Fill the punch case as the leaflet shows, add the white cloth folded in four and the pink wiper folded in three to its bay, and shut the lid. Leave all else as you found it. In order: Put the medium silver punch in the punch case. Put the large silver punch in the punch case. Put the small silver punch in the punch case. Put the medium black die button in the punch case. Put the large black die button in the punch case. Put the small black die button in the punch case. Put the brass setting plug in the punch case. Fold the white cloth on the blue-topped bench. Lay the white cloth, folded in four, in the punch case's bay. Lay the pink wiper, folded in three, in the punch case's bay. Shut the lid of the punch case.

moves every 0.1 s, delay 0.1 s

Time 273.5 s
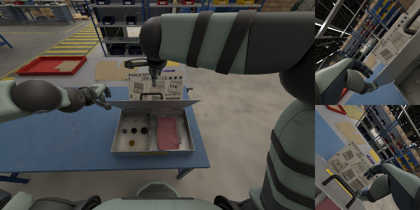C549 R493570346500600500497500600041t513513604i520566605m506566605r492534555e544512272 L441587335500595531501531405021t512480605i520447605m505446606r491466555e391530257 E500549

Lt501490498
R501501499t500503500i500498500m500498500
R501511497t500505500i500495500m500495500 Lt501491498
R502521495i500498500m500498500
R502526495t500501500i500499500m500499500 Lt501492498
R502526496i500499500m500499500
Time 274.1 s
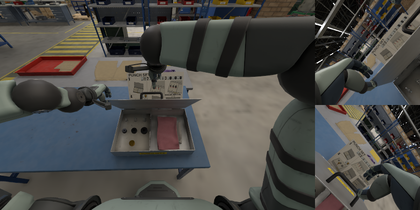C549 R493575345500600500497500600033t513517604i520562605m506563605r492534555e544513274 L441587335500595531501531405017t513476605i520447605m505446606r491466555e392530257 E500549

R502524497t500504499i500497499m500497499r500500499 Lt500492498
R501521498t500501500i500498500m500498500r500500501
R501518499t500502500r499500500
R501515499t500505500i500497500m500497500r500500499
R502509499t499500500i500499500m500499500r500501500 Lt501494499
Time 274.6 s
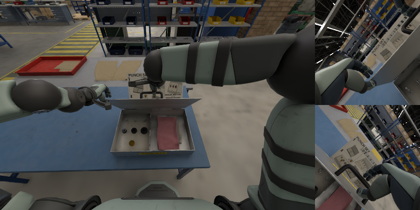C549 R493587344500600500497500600030t513518604i520561605m506561605r492534556e545515278 L441587335500595531501531405015t512474604i520447605m505446606r491466555e391530257 E500549

R502503499i500501500r501500500
Rt500497500m500501500r500500501 Lt501495499
Ri500501500
R501499499
Lt501496499
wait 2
Rt500503500i500497500m500497500 Lt501496499
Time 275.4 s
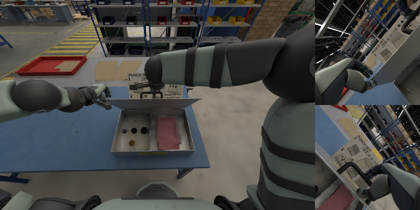C549 R493589344500600500497500600030t513518604i520561605m506560605r492534556e545516279 L441587335500595531501531405015t513474604i520447605m505446606r491466555e392530257 E500549

Rt500504500i500495500m500495500
hold
Rt500504500i500495500m500495500 Lt501497499
Ri500495500m500495500
Rt500503500i500495500m500495500
Rt500503500i500495500m500495500
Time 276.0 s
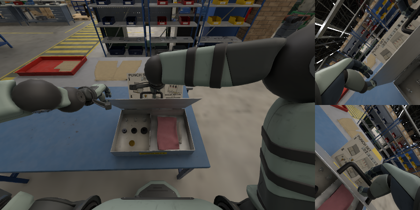C549 R493589344500600500497500600018t513523604i520554605m506554605r492534556e545516279 L441587335500595531501531405016t513475604i520447605m505446606r491466555e392530257 E500549

Rt500503500i500495500m500495500
Rt500503500i500495500m500495500
Rt500504500i500495500m500495500
Ri500499500m500495500
Rt499504501m500496500
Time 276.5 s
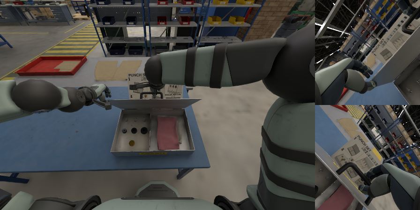C549 R493589344500600500497500600007t513527604i520548606m506546605r492534556e545516278 L441587335500595531501531405017t513476605i520447605m505446606r491466555e392530257 E500549

Rt499504500 Lt501494499
Rt500505500
Rt500506500 L495499499e492509499
Rt500503499i499497499m499497499 L483499499e479525496
Rt501507497i499494498m499494497r500500498 L470500499t499493498e470539491
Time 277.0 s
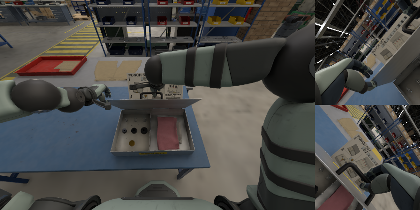C549 R493589344500600500497500600000t513533605i520548606m506543606r492534556e545516278 L440587335500595531501531405017t514476605i520447605m505446606r491466555e390531257 E500549

Rt502514493i498491496m499491495 L461500498500500500500e469546486
Rt502517492i498490496m499490494r500500497 L458504496498500500500e474545484
Ri498493497 L461511492495501500500t499498500e480540483
R501501493500500501500r500500498 L468521488492501501500t500503501
R501507481498500501500r500500498 L476531483489501501500t500505501
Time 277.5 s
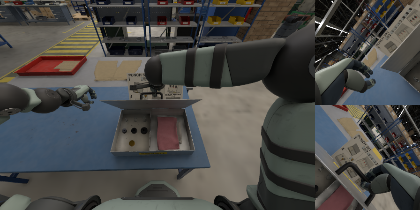C549 R494590344500600499497501600000t513536603i519544604m505540604r492534553e545516278 L421588334500596529501529404011t513470603i520447605m505446606r491466555e376553249 E500549

R502513472497500500500r500500498 L481535481487501501500
R502517467496500500500r500500498 L482536481486501500500
R501521467495500500500t501516493r500500498 L485530484488501500500
R501523468495500500500r500501498 L490522488491501500500
R502525469495500500500r500501498e501505507 L495512493495501501500
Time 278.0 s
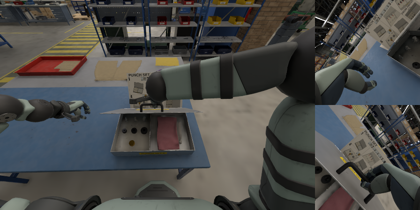C549 R494598330500600493497507600000t513536603i519544604m505540604r492534550e547515278 L410606326500600507499507400016t513475604i520447605m505446606r491466555e373565244 E500549

R502527471495500501500r500501498 L498505496
R501528473496500501500
R501530475496500500500t500515493r500501499
R501532477495500500500t502515493
R501533479495500500500
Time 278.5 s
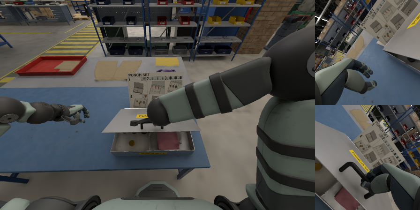C549 R494614315499599485497515599000t513537603i519544604m505540604r492535547e545519282 L408610324499600503498502400016t513475604i520447605m505446606r491466555e372566244 E500549

R501532482495500500500
R501530486496500500500t501515493
R501525490497500500500
R501518493497500500500i500494498
R501513495
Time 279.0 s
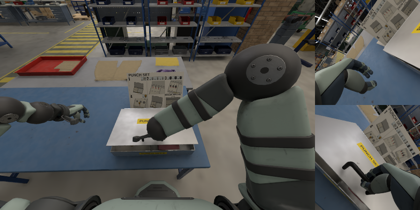C549 R495631306500597477497523597000t513537603i519544604m505539604r492536547e539526289 L408609324499600503498503400016t513475604i520447605m505446606r491466555e373566244 E500549

R501511497499500500500
R501509497499500500500t501516492
R501507498499500500500i498495498 L501499499
R501505499499500500500
R501505499499500500500t500516493
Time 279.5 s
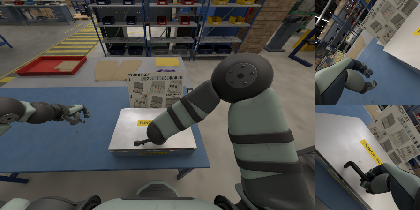C549 R495638304500597474497526597000t514537603i520544604m505539604r492536547e536531291 L408609324499600503498503400016t513475604i520447605m505446606r491466555e373566244 E500549

R501505499
R501503500
R501502500499500500500
R501502500
R501501500m499493496
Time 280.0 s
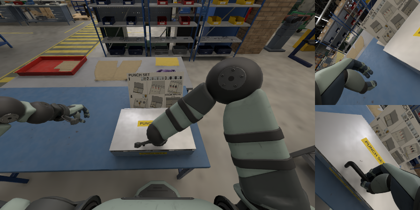C549 R495641303500596472497528596000t514537603i519544604m505539604r492536547e535533293 L408609324499600503498503400016t513475604i520447605m505446606r491466555e373566244 E500549

R501501501t500516492
R501501500
R501501500500500500500
R501501501
R501502501
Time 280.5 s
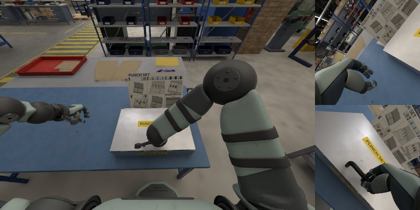C549 R495643303500596472497528596000t513538603i519544605m504538603r492536547e534534294 L408609324499600503498503400016t513475604i520447605m505446606r491466555e373566244 E500549

R501502501500500500500
R501501501499500500500
R501501501e503504504
R501502501
R501502501
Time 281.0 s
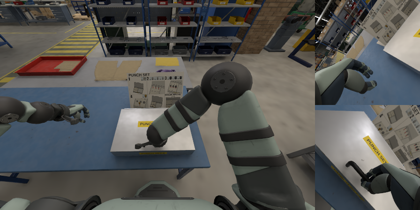C549 R495645302500596470497530595000t513538603i519544604m504538603r492536547e534536295 L408609324499600503498503400016t513475604i520447605m505446606r491466555e373566244 E500549

Rt502514494i499492497
hold
hold
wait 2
L502499501
L502498502
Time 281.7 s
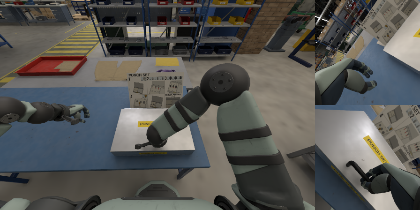C549 R495646303500596471497529596000t513538603i520543604m504537603r492536547e534537296 L408610324499600503498503400016t513475604i520447605m505446606r491466555e373566245 E500549

hold
hold
hold
R501500499
hold
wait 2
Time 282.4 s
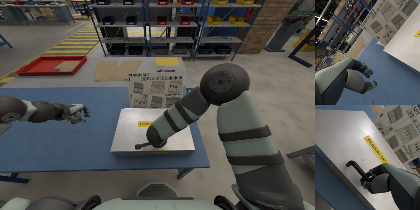C549 R495646302500596471497529596000t513538603i521543604m504536603r492536547e534537296 L408609325499600503498503400016t513475604i520447605m505446606r491466555e373565245 E500549

Rt501510496i498495498m500497498
Rt500503499i499499500m500499500
Rt500499500i500501500m500501500
hold
Rt500499500m500501500
Ri500501500m500502500
R501499499t499497500i500503500m500504500
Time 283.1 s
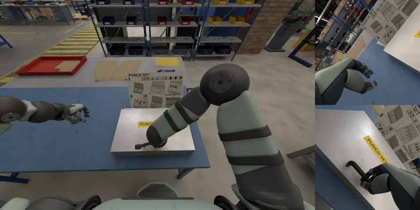C549 R495646302500596471497529596000t514536603i521545605m504538603r492536547e534537295 L408609325499600503498503400016t513475604i520447605m505446606r491466555e373565245 E500549

Rt499491500i501507500m500511501r500499503
Rt499483500i500511500m500516502r500498505
Rt499484501i500512500m501517502r500498505
Rt500490501r500499505
Rt500496501i499504501m501507501
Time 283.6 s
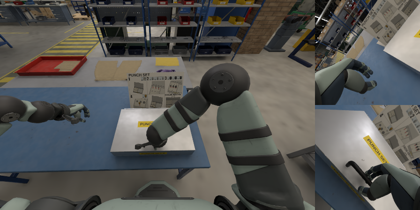C549 R495646302500596471497529596022t513521604i521557605m504555604r492534552e534537295 L408609325499600503498503400016t513475604i520447605m505446606r491466555e373565244 E500549

Rr500500503
hold
R501497500
R501487504
R502476508
R505471510 L501499498
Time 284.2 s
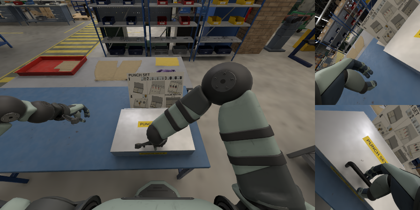C549 R495644303500596471497529596028t513519604i520559606m505560605r492534556e535535295 L408609325499600503498503400016t513475604i520447605m505446606r491466555e373565244 E500549

R511471512501500500500
R523476517504501500500
R534482521506501500500
R542487524507500500500
R545488525507500500500
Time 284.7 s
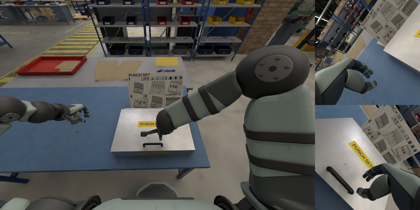C549 R503631312500597475498525597028t513519604i520559606m505560605r492534556e548526290 L408609325499600503498503400016t513475604i520447605m505446606r491466555e373565244 E500549

R545488525507501500500
R545488525508501500500e543501493
R545489525508501500500
R545489525508501500500
R543489525507501500500
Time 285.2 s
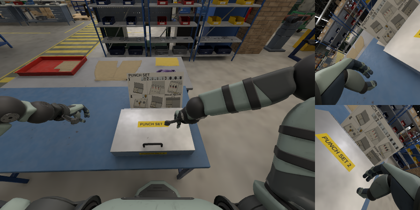C549 R527625327499599489499511599028t513519604i520559606m505560605r492534556e571526286 L408610325499600503498503400016t513475604i520447605m505446606r491466555e373566244 E500549

R540489523507500499500
R531492517506500499500
R521495511
R511497505
R503498501501500500500
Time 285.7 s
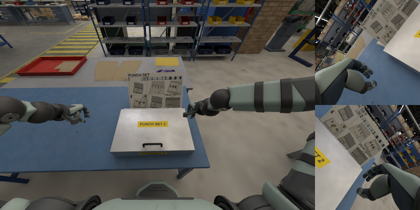C549 R545621339500600499500501600028t513519604i520559606m505560605r492534556e586528280 L408610325499600503498503400016t513475604i520447605m505446606r491466555e372566244 E500549

hold
hold
hold
hold
hold
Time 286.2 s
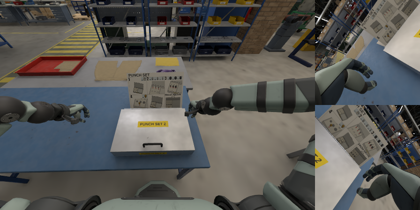C549 R546620339500600500500500600028t513519604i520559606m505560605r492534556e587528279 L408610325499600503498503400016t513475604i520447605m505446606r491466555e372566244 E500549

hold
hold
hold
hold
hold
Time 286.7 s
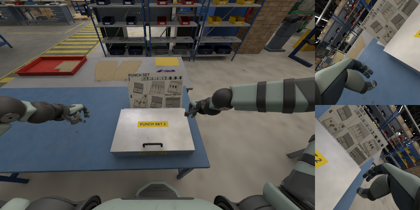C549 R545620339500600500500500600028t513519604i520559606m505560605r492534556e587528279 L408610325499600503498503400016t513475604i520447605m505446606r491466555e372566244 E500549

done
